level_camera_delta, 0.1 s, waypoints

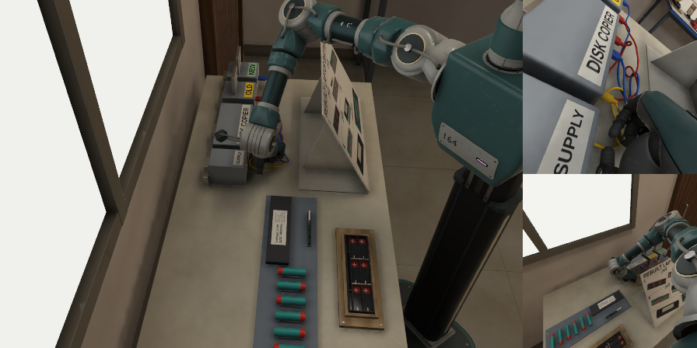R 13 997 1012, 1 100 0, 27 0 96, 5, tips 18 33 107, 18 61 108, 6 44 74, -10 40 66, -21 39 60. Base. Camera 1012, 0 71 70, 100 -1 0

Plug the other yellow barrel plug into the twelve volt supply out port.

R500509501500499501499t500500500i500499500m500500500r500500500l500500500 B500500500
